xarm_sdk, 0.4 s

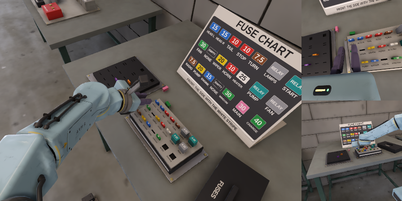R 474 397 97, 84 -1 -54, -2 -100 -1, 18. Base. Camera 253 66 585, 37 51 -78, 82 -57 2
arm.set_servo_cartesian([473.6, 396.6, 96.5, -179.0, -57.4, -1.8])
arm.set_gripper_position(209)
base.move(0.0, 0.0, 0.0)

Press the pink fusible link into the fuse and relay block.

arm.set_servo_cartesian([538.8, 437.6, 95.0, -179.3, -41.2, -1.6])
